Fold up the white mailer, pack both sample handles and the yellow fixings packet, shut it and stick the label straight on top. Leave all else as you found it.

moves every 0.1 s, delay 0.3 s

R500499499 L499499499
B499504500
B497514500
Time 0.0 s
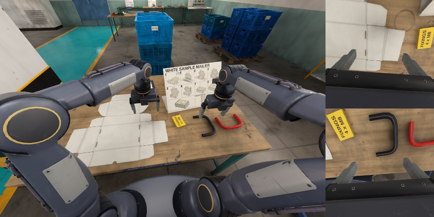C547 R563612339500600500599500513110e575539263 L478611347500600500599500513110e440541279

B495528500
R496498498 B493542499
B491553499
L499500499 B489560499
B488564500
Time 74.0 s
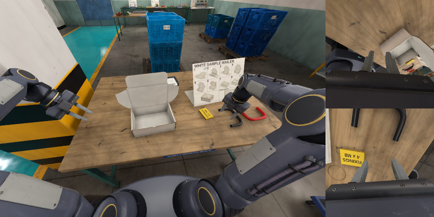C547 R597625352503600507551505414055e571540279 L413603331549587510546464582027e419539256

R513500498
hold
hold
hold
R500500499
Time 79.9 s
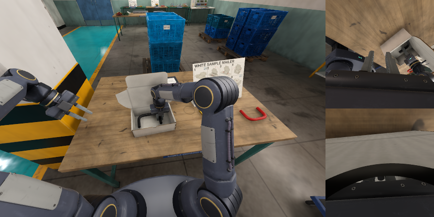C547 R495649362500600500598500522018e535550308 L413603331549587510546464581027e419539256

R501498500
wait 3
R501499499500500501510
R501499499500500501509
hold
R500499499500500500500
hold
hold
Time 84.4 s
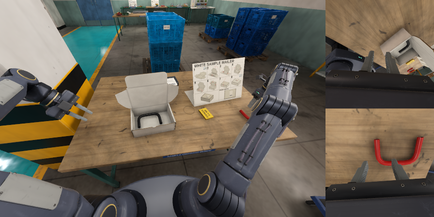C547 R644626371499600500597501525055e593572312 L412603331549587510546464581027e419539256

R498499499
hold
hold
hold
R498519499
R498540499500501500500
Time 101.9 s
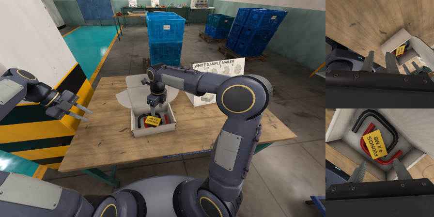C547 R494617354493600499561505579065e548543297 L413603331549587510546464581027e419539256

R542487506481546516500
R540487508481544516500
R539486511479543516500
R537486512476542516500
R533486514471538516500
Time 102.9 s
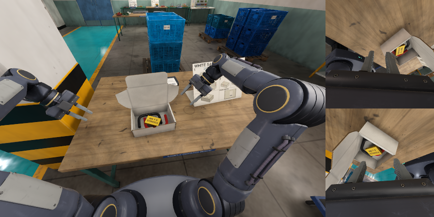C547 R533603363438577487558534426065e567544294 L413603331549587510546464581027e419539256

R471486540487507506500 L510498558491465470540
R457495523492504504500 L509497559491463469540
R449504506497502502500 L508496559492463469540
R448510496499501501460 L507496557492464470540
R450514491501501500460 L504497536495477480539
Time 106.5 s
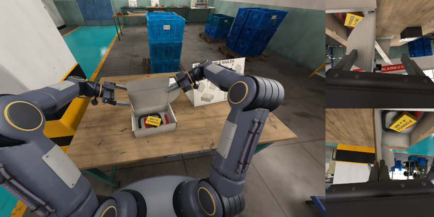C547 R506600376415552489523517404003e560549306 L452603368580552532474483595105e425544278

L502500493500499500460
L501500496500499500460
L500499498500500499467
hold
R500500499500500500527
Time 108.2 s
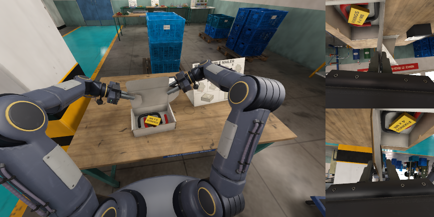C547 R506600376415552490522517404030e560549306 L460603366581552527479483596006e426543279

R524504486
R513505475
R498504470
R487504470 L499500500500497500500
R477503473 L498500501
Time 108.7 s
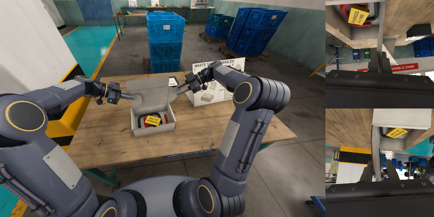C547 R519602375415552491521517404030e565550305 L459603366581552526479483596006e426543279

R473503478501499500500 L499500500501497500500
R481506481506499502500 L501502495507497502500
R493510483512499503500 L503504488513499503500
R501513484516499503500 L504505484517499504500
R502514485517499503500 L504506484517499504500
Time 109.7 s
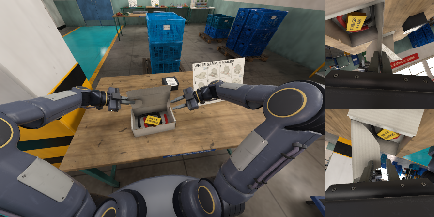C547 R513610356412548504519543412030e570542286 L461606359578548541481456588006e423540267

R501517492516500503500 L503510488516500503500
R501511494510500502500 L502507492510500502500
L501503496504500500500
R499500499501499500500
hold
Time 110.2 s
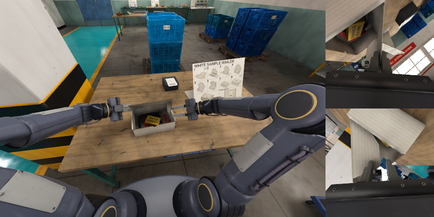C547 R514619351409539517516568428030e573542285 L462611353574539554484432571006e420539259

hold
R518493505501498498500 L501502497503500500500
R534485509503496494500 L501505495507500500500
R529474505508491486500 L502507494509500501500
R510467495512485477500 L501507494509500501500
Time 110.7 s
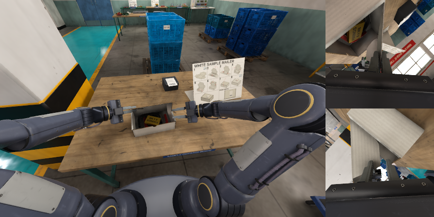C547 R514621350409537518515571431029e573542286 L462611352574538555485429569006e420539259

R497463489515482473500 L501506494508500501500
R495462488515482472500 L501506495508500500500
R492464488515482472500 L501504496505500500500
R488468489515482472500 L500501498
R477475488515482473500
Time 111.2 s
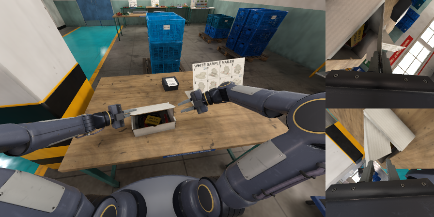C547 R522608351420560509547571448030e573539275 L463614350573532560488420558006e420539260

R464481486515482473500
R453491486514483475500
R446498486513484476500
R446502487512485478500
R446502487512486479500
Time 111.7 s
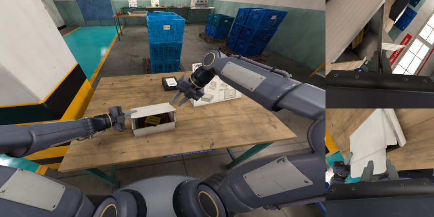C547 R513593345454589509587546486030e572538269 L463616349573530562489417554006e419540260

R454506486511488481500
R462510484509490484500
R481516484505494491500
R495521484
R504525486
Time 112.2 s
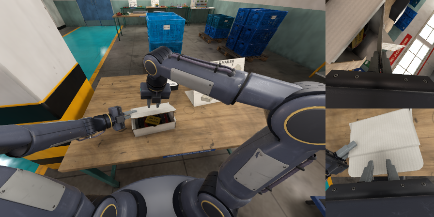C547 R486594338488597521598509517030e557537280 L464616349573531562489417555006e420539260

R504525488
R502527493
R501529498
R500529505e491500505
R499526511
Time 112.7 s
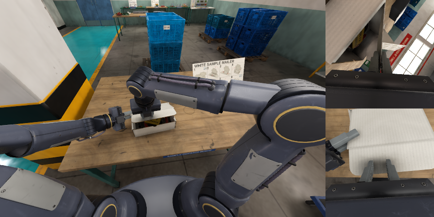C547 R482604332494596526598500522029e554537281 L464616349573530562489417554006e420540261

R497521517
R497518520 L501498498501500499500
R498518514 L502502496505500500500
R501517504 L503508492511501501500
R502516497 L504511490514501502500
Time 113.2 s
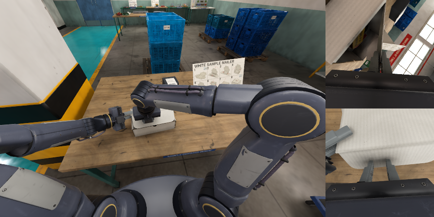C547 R481616334494597525598500522029e550537284 L463616349572531562489417554006e420540261

R502514496 L504512491514501502500
R501513496 L503512492513502502500e502507525
R501511497 L502511493512502502500
R502507498 L502507494508501501500
hold
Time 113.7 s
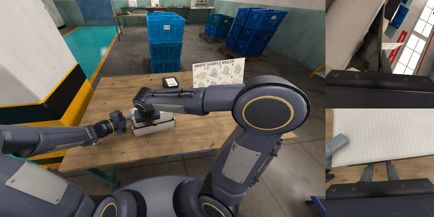C547 R481625337495597525598500522029e547538287 L464620347570522567491408539006e419541265

hold
hold
R502479495
R505461493
R506462507497500500500
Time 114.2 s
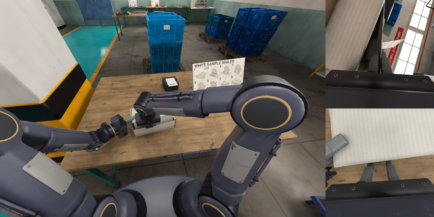C547 R481628335495597525597500522029e547538287 L464623346570517569494404529006e420542271

R506479525493500499500 L501500499501500499515
R505500531491500498500
R505513523492500498500
R503513511
R502505503 L499499499
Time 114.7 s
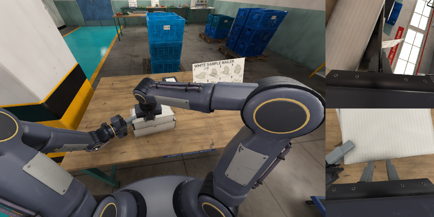C547 R483616339495598521598500522030e550538286 L464623346571516569494404529006e420543272

L491497492500501499500
L481496486
L473494482
R501502499 L469490480
R501508498 L462483477
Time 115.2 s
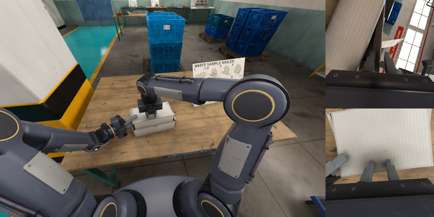C547 R484619345497599513597500522029e546540292 L463623345571516568494404529021e419543271

R501515496 L457478474
R501517495 L470483481
R501515496 L488492492
R502513498
R502512498
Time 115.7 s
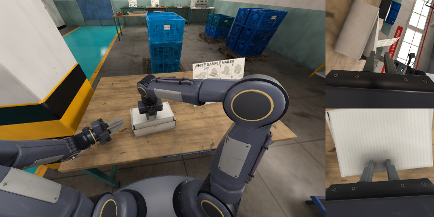C547 R484622344497599514598500522030e546540292 L445617334571515568493404528021e416540256

R501512498
R501511498
hold
R501502499
hold
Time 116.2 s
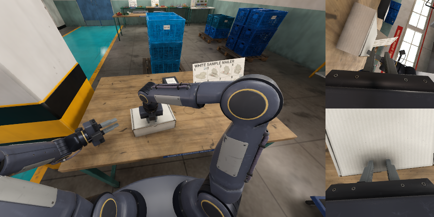C547 R485629343497599514598500522030e545541293 L442615332571516568494404529021e416540253

hold
R506478505 L484494501493504514534
R512457513500502501497 L466488503485508527500
R519454522505511510497 L452481503481509536500
R524471530510520520500 L451483503481509536500
R530484537513527527500 L451482503481509536500
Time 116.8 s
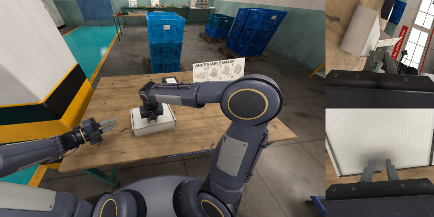C547 R486626345497599514598500522030e546541293 L438614333572528564506406534021e417539250

R534488541515530530500 L450482503481509535500
R536490543515531531500 L449481502481509535500
R538490544516532531500 L451481501481509534500
R538490543516532531500 L469487500488506522500
R540489543516532531500 L488495499494502509500
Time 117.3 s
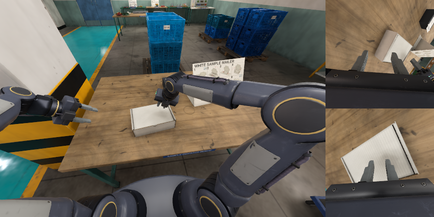C547 R499614362470587539592538486027e562538283 L413604335544582535561443555055e418539243

R540489543516531531500 L499500498
R539490544515531530500
R533494545514529528500
R525498547513525524500
R514506552508516515500
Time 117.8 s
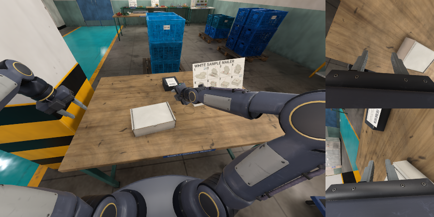C547 R519609385464552578542583464027e568539277 L402600335523595520576469557055e418539251

R502513557
R492517559501501501500
R487518554
R489512534
R494505513
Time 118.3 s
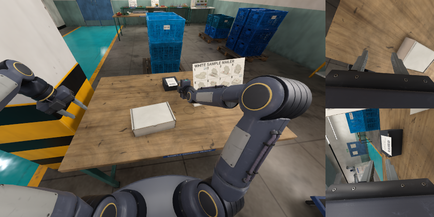C547 R527611411478531592506595469027e560543296 L402600335523595520576469557055e418539251

hold
hold
hold
hold
hold
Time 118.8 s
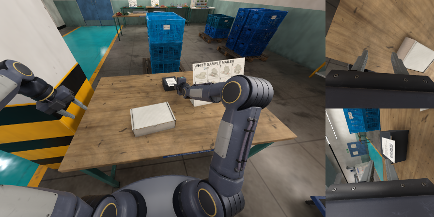C547 R524615423478531592506595470027e556550308 L402600335523595520576469557055e418539251

R499499500
hold
hold
hold
R499519504506500501500
R498537511510499502500e497528534
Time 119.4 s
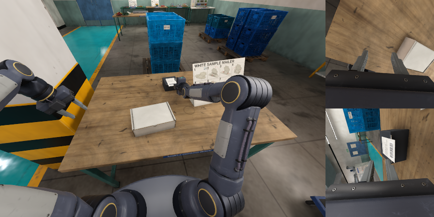C547 R524615423478531592507595470027e556551309 L402600335524595520576469557055e418539251

R498541517510499503500
R496527521508499502474
R495515523504500501500
R495507523
R496501514
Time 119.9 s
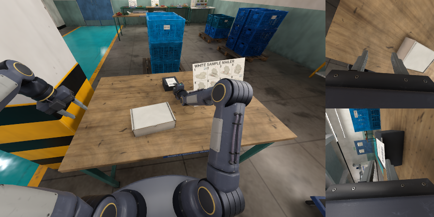C547 R523628429476520595504598481027e555559319 L402600335524595520576469557055e418539251

hold
hold
hold
hold
hold
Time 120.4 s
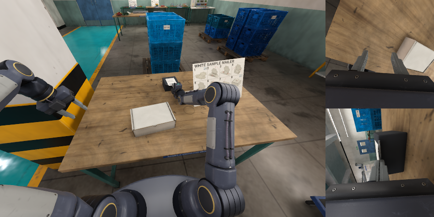C547 R521631437476517596504598483000e553567326 L402600335524595520576469557055e418539251

R500487501
R499470503
R499448502
R498443494
R491452474e495467467
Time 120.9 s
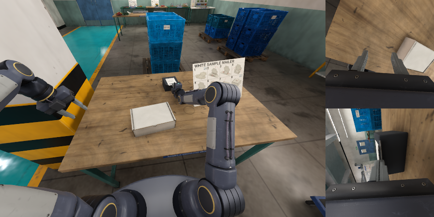C547 R521628437476518595504598483000e553567325 L402600335524595520576469557055e418539251

R482472455499499500500e489467463
R477488443498499500500
R477496440498499499500
R476500439
R475500437498499499500
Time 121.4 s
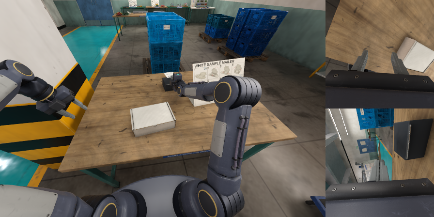C547 R516607425475518595504598482000e552552311 L402600335524595520576469557055e418539251

R476500439
R476500439498500500500
R476501439498499500500
R475500437498499499500
R475500437
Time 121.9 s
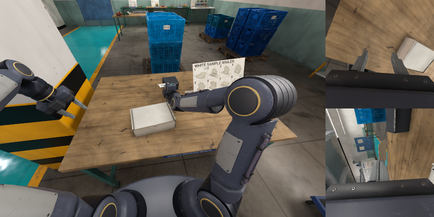C547 R504606398474521594505598479000e549541293 L402600335524595520576469557055e418539251

R475500438499500499500
R477500440498499499500
R478501442e498495478
R486501461
R495501485
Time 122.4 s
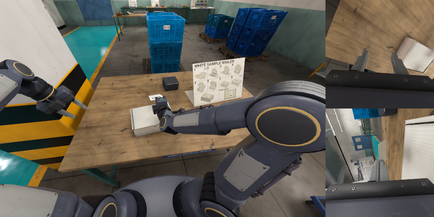C547 R491606367473524593506597477000e550536278 L402600335524595520576469557055e418539251

R500500498
hold
R500501499
R500512499
R500523500
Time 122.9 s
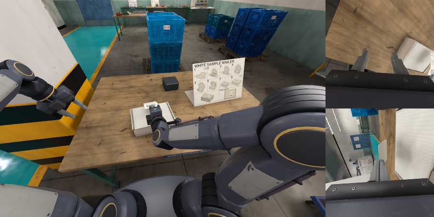C547 R485607351472526593507597475000e549535272 L402600335524595520576469557055e418539251

R501528498
R502525497
R502522494
R502520493
R502519493
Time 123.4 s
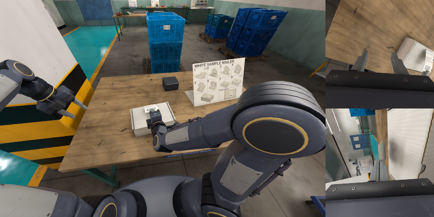C547 R485616351472526593507597475000e542536276 L402600335524595520576469557055e419539251

R503516494499500500511
R502510496
R502504498500500500500
hold
hold
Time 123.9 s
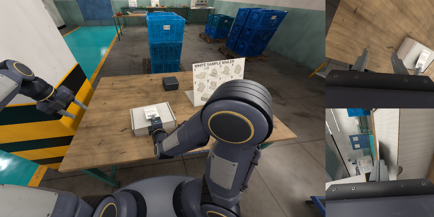C547 R486625348472526592507596475000e531538281 L402600335524595520576469557055e419539251

hold
hold
hold
hold
hold
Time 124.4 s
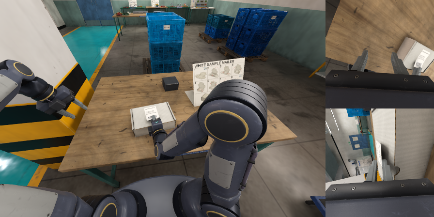C547 R486626348472526592507597475011e530539282 L402600335524595520576469557055e418539251

R502499499
hold
hold
hold
hold
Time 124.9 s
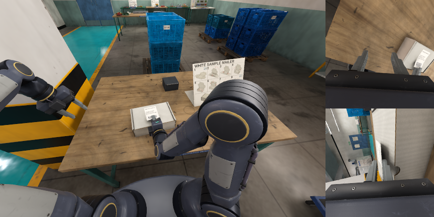C547 R486626348472526592507597475011e530539282 L402600335524595520576469557055e419539251

R503497492
R505494485
R507487479
R506483479
R504487486
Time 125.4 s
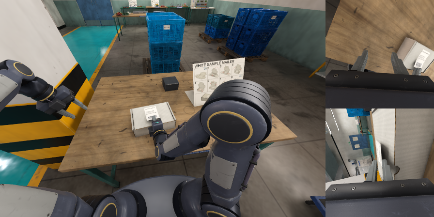C547 R487625346472526592507596475011e531538281 L402600335524595520576469557055e419539251

hold
R501499499
hold
R501499501498500500489
R499500510488501496500
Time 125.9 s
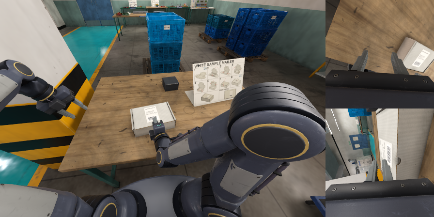C547 R488620340472526592507596475011e539535275 L402600335524595520576469557055e418539251

R497499519477502492500
R495498520473501492500
R494497517475500494500
R493499517480499495500
R490504528487499497500
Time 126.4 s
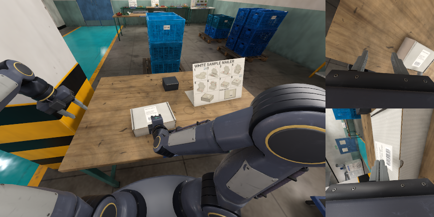C547 R488620345477547585513588455000e547535273 L402600335524595520576469557055e418539251

R489511539
R489515544
R490516539
R494517524
R499516507
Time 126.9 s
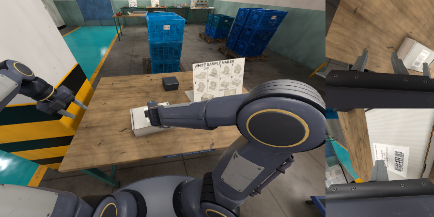C547 R483623360480567571518574435000e545536278 L402600335523595520576469557055e418539251

R501510499
R501503497
R502496495
R504490490
R507491478
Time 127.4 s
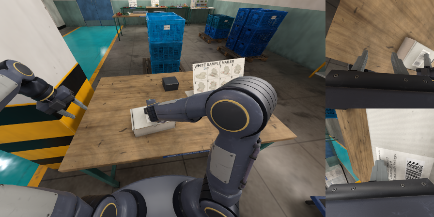C547 R480629369479566572518575436000e536539286 L402600335524595520576469557055e418539251

R509498470
R507508478
R504513492
R501510498
R501502498
